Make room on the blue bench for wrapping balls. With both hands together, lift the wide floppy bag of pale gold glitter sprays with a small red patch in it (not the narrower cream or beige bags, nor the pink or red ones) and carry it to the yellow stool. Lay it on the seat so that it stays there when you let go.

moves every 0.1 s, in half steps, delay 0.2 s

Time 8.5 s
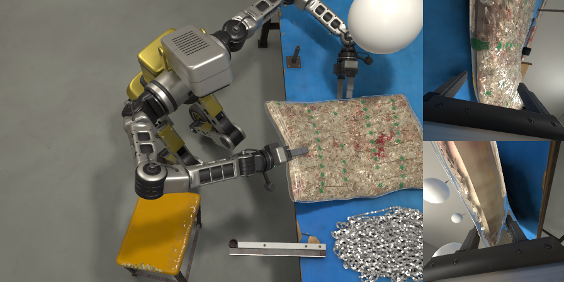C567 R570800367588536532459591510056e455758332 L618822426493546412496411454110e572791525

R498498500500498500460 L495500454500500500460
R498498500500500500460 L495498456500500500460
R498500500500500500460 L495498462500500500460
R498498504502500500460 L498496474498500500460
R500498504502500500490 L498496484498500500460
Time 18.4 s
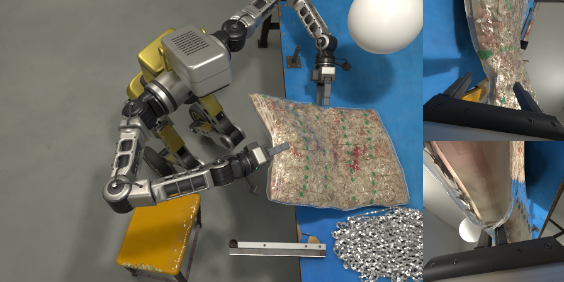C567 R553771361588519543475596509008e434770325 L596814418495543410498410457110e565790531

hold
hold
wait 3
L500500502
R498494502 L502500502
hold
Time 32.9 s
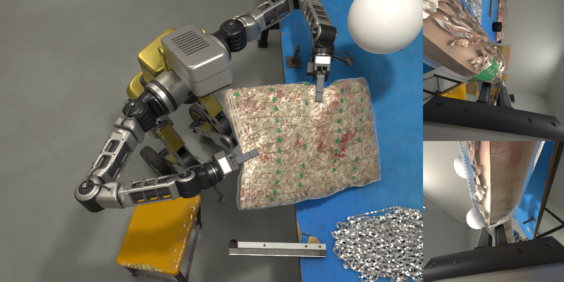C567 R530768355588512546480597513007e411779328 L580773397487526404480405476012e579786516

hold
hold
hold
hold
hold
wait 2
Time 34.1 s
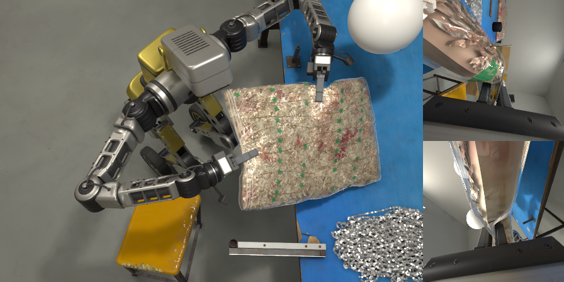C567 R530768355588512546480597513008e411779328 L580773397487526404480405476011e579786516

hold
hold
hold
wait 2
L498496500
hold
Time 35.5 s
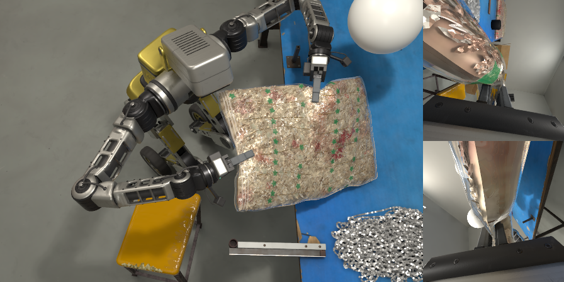C567 R522766353588511546481597515008e403782331 L573770395485526404478405478011e581785512

R394492474502504504500 L405478457498510496500
R394500474504504504500 L407486455498510496500
R392508474504504506500 L409492455498510496500e513458430
R394516474504506506500 L409500455500510496500
R396522474504508506500 L411508457500510498500
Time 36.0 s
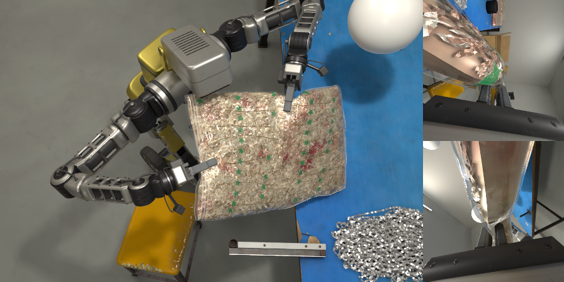C567 R494763345590512542478596519007e383791346 L549765383478527406474406479012e587775494

R396528474502508508500e461540561 L411518457500512498500
R398534474502508510500 L411526457502512496500
R400542474504510512500 L413534457504512496500e491474408
R402548476504512512500 L415542459504512498500e487480408
R406556477504512512500e479526560 L417554461504512498500
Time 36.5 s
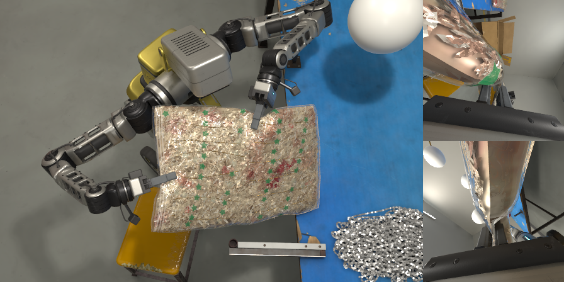C567 R466771337592518534473593524007e372801363 L524770370469531410470407479012e587767471

R412564477504512514500e485526554 L421562461506512498500
R416568479504514514500 L427566461508512496500
R420574481504514514500 L431572465508512496500
R424582483504514516500 L433580467508512498500
R428586485504516516500 L439586467510510498500
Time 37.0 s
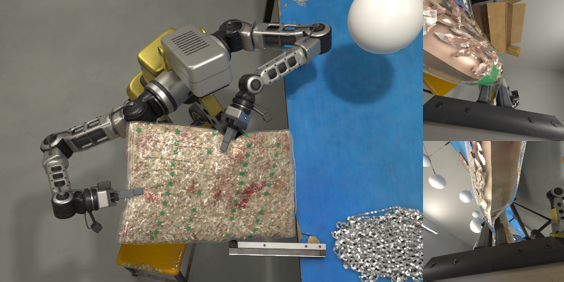C567 R442788331593528522466588532008e367807379 L503787359460538417465410475012e582769445

R432588487504516516500 L444592469510508496500
R436592489504516516500 L448594471510508496500e463542437
R438596489506516516500 L452598473510508496500
R442598491506518516500 L454598479510508498500
R448598497504516516500 L454592489508508496500
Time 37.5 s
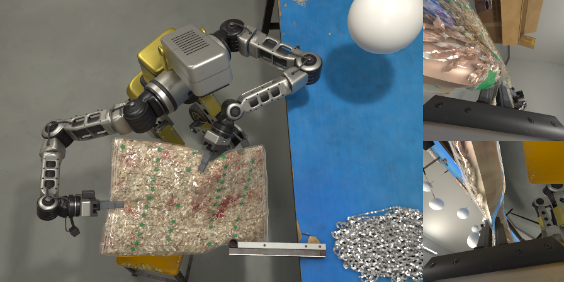C567 R423813327591540510460582541007e366810391 L487811351455548425461413468011e573782426

R450600497504516516500e504516530 L458594489508508496500
R448602499504516516500 L458596491508506496500
R450600501504516516500 L460600495510504496500
R450600505504516518500 L458602499512502496500e456554473
R450600507504516518500 L458600503512502496500e456548477
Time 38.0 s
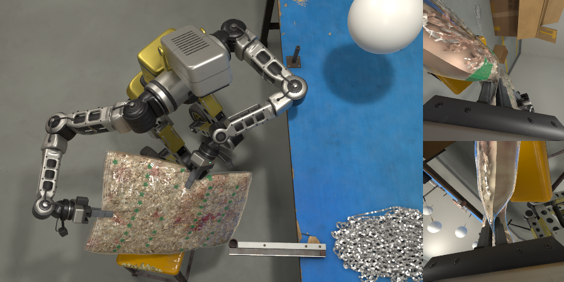C567 R409840326586551500456573552007e367813398 L474838348452556433457418462011e563798416

R450600511504516516500 L458598509512502496500e452554481
R450600511506514516500 L458598511512500496500e450556485
R452590513506514516500 L460588513512500496500e450548487
R456578515504512514500 L464578513510500496500e454540491
R460562515504510512500 L468564512508500498500e460536495
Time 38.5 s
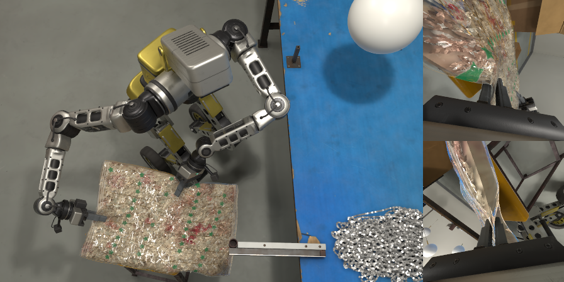C567 R396868328578562492454565561008e369818401 L462866349453565440454424454010e550812411

R466552513504508510500 L472552512508498498500e466542503
R472540512504506508500 L478540512508498498500e474542508
R476532510504506508500 L480532510508500500500e478532506
R482524508 L484524508506500500500e482522504
R486516506504504506500 L490518506e486518504
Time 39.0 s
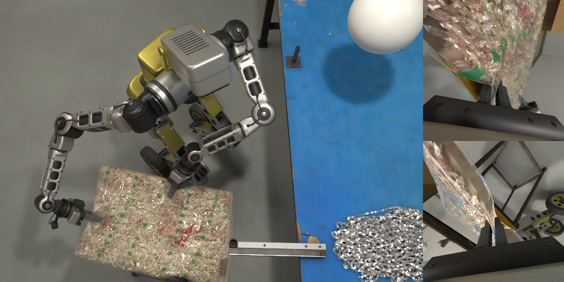C567 R388883331572568488454560565008e370821402 L455880352455570444453428449010e542823412

R490508504 L494512504504500500500
hold
hold
hold
hold
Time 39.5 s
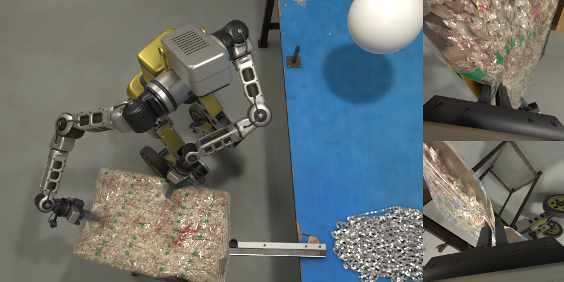C567 R386886332571570487454559566009e371822402 L453883353455570445453429447010e540826413

hold
hold
hold
hold
hold
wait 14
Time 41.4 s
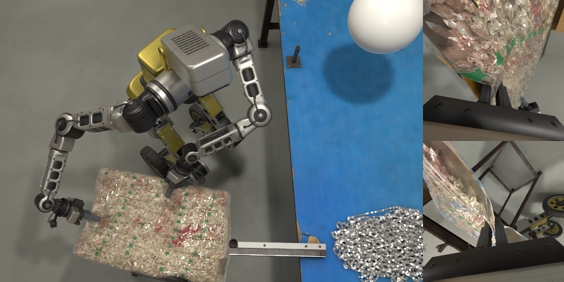C567 R386886332571570488454559566008e371821402 L453883353455570445453429448010e540826413

hold
hold
hold
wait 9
R496504502502502502540 L500504496504498500540
R496504502502502502540 L500504496504498500540
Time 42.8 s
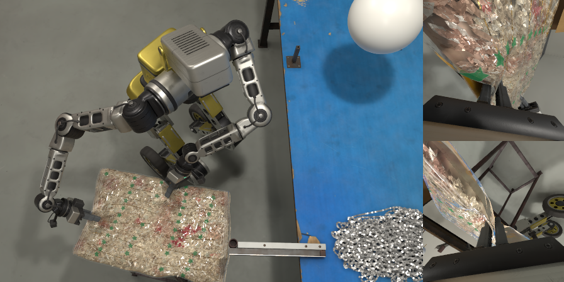C567 R386886332571570488454559566008e371821402 L453883353455571445453429447010e540826413

R496502502502502504540 L500502496502500500540
R502498498502502502540 L500500500500500500540
R502498498502502500540 L500500500500500500540
R502498500500500500533 L502504502502500500521
hold
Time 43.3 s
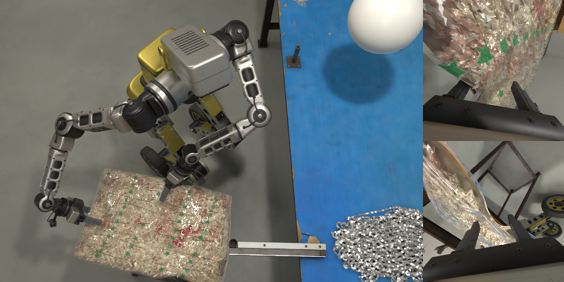C567 R385886332570570487454558567088e371821402 L452882352455570445454429447099e540825413

R500500500
hold
hold
hold
hold
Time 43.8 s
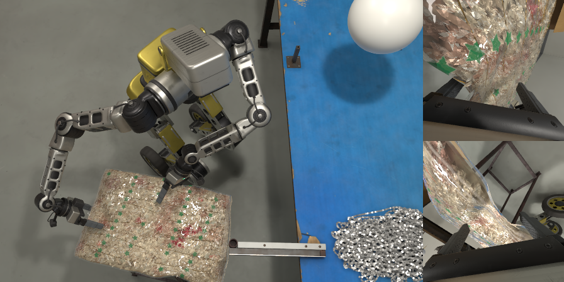C567 R385886332570570487454558567110e371821402 L452882352454569445454428448106e540826413

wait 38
L508514510
R498498500 L510506512
R496498500 L512500514
R492496500 L512494512
R486492498500502500500 L510492512
R478488498500504500500 L514496518
R468486498500506500500 L520496524
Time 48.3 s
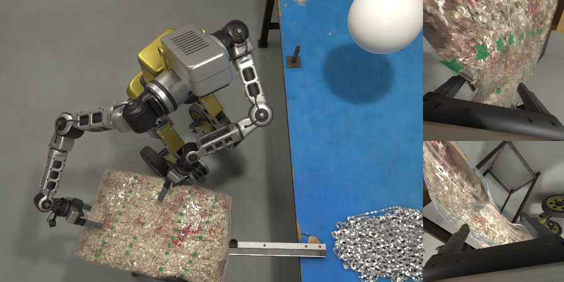C567 R384886332570570487454558567110e370821402 L454881354455571446454430446110e542824413

R458482497502514500500 L526490532
R452480495502522500500 L533488538
R500500500500500500500 L500500500
hold
hold
